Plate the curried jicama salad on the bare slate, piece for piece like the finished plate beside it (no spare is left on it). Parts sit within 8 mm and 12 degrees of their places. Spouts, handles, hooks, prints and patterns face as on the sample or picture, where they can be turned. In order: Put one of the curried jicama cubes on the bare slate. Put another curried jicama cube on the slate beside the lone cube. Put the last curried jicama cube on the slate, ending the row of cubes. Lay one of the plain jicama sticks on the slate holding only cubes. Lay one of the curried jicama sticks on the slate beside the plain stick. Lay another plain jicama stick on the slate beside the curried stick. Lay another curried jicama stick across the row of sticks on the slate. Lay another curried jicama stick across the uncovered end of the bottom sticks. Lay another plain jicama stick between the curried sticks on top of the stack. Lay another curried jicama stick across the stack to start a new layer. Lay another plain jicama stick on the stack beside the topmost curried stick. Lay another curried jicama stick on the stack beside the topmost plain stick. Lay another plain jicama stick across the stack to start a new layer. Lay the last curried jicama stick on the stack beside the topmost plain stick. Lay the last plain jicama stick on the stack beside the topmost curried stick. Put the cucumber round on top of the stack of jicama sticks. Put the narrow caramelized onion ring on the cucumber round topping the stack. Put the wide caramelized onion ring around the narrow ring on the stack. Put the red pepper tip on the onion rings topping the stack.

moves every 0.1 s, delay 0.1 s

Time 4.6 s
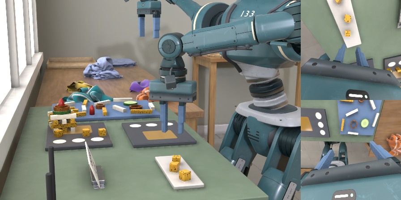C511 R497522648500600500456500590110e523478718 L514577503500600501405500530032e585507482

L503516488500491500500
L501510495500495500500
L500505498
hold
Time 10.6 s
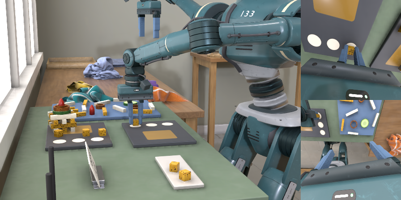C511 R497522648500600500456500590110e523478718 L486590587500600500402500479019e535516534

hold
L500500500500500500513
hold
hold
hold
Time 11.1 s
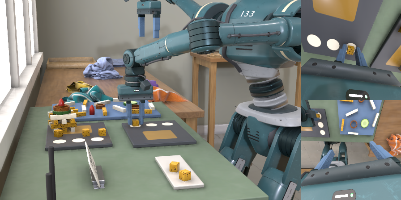C511 R497522648500600500456500590110e523478718 L486590587500600500402500479032e535516534

L500494500
L500484499
L502478490500502500500
L507478474500505500500
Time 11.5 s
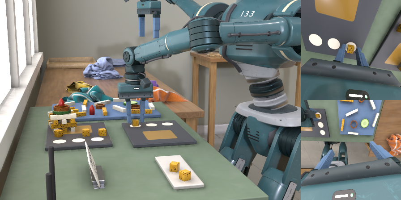C511 R497522648500600500456500590110e523478718 L486586587500600500402500479032e536512532

L511483460501507500500
L513491451501507500500
L514496448500507499500
L514499447500508499500
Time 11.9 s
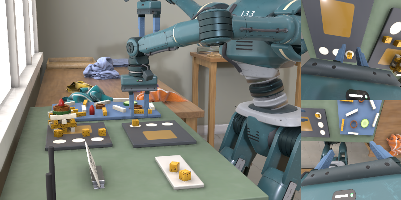C511 R497522648500600500456500590110e523478718 L491580569499600500401499489032e544508514

L514500447500508500500
L515501447500508500500
L515501447499508499500
L514500447499508499500
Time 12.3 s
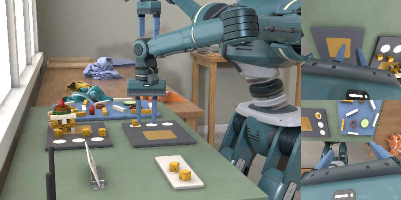C511 R497522648500600500456500590110e523478718 L497580546500600501400500501032e557508499

L514500447500507500500e532496474
L514500448500507500500
L514500447500508500500
L514500446500508500500
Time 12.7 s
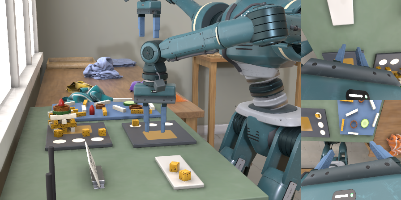C511 R497522648500600500456500590110e523478718 L503580523500600500401500513032e571507489

L514501447500508500500
L514501447500508500500
L513503450499508500500
L512506456499507500500
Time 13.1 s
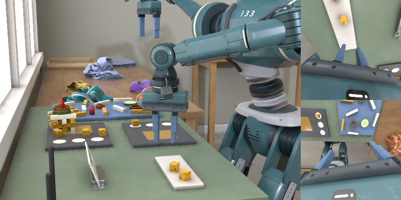C511 R497522648500600500456500590110e523478718 L510580500500600501403499524032e582509483

L509509467500507499500
L506511479500506500500
L503510489500504500500
L501506496
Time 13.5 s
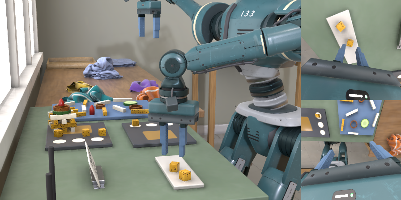C511 R497522648500600500456500590110e523478718 L513584487500600501406500533032e586511482

hold
L500501500
hold
hold
hold
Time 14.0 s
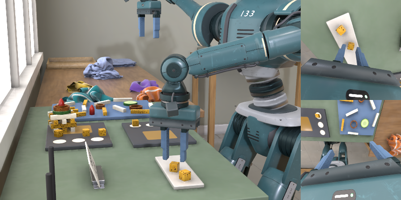C511 R497522648500600500456500590110e523478718 L513585487500600500406500534032e586512482

L500508501e498500501
L500516501499499500500e497503501
L500514501e497504501
L500508501
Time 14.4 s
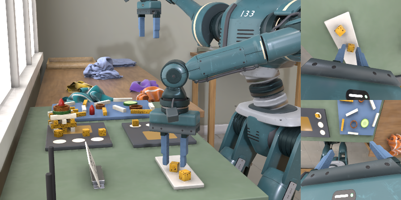C511 R497523648500600500456500590110e523478718 L513590487500600500406500533032e585513482

L500503500
hold
hold
L500500500
L500500500500500500497
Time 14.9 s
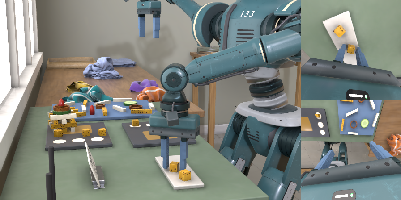C511 R497522648500600500456500590110e523478718 L513591487500600500406500533032e585513482

hold
L500500500500500500497
hold
L500500500500500500497
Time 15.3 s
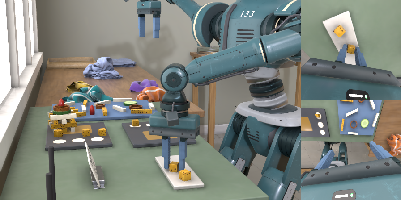C511 R497522648500600500456500590110e523478718 L513591487500600500406500533026e585513482

hold
L500500500500500500497
hold
L500498500500500500497
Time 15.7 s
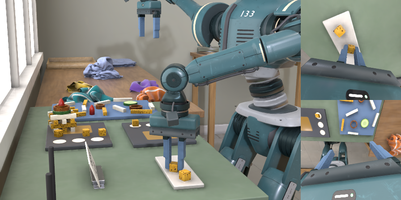C511 R497522648500600500456500590110e523478718 L513591487500600500406500533020e585513482

L500489500
L499479503
L497475515500497500500
L496476530500494500500
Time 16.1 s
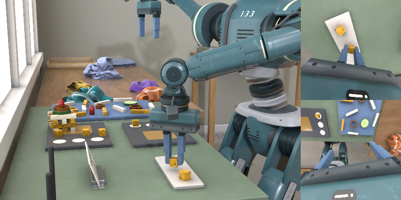C511 R497522648500600500456500590110e523478718 L513585488500600500405500533019e585510482

L494483544500492500500
L493491552500492500500
L493497556500493500500e477493510
L493499556500493500500
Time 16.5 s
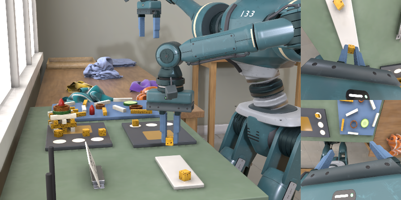C511 R497522648500600500456500590110e523478718 L511579508500600499402500522019e579507485

L493499556501492500500
L492500556501492500500
L492500556500492500500
L493499557500492500500
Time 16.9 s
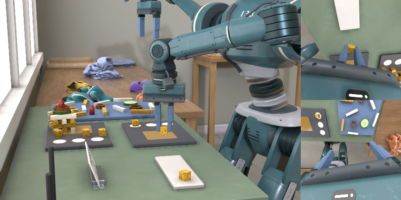C511 R497522648500600500456500590110e523478718 L507579532500600500401500511019e566506492

L493499556500492500500e468497526
L492499555501492500500e468498529
L492499555501492500500e469498532
L493500556500492500500e470501535
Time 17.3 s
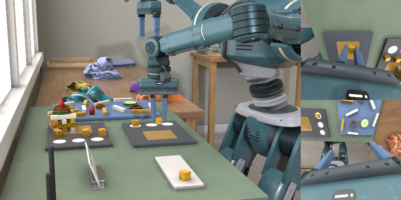C511 R497522648500600500456500590110e523478718 L504578556500600500400500499019e552505505

L492501556500493500500e472503537
L492501555500493500500
L494504549500492500500
L495508542500492501500
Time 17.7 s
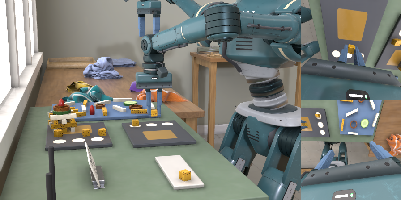C511 R497522648500600500456500590110e523478718 L501579580501600499401501488019e540507522

L496510528501494501500
L498510516501496500500
L499508507500497500500
L499504502
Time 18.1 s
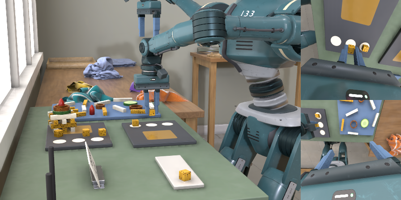C511 R497522648500600500456500590110e523478718 L500583591501600500402501479019e537510529

hold
hold
hold
hold
L500512500
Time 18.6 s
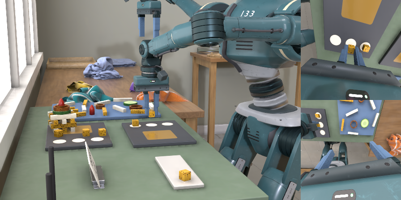C511 R497522648500600500456500590110e523478718 L499583591500600500402500478019e537510529

L500523500501501500500
L500519500
L500508500500500501500
L500503500
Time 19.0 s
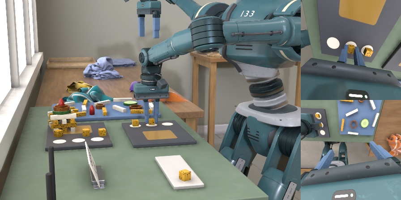C511 R497522648500600500456500590110e523478718 L499590591500600500402500479019e537514530

hold
L500500500
hold
L500500500500500500513
hold
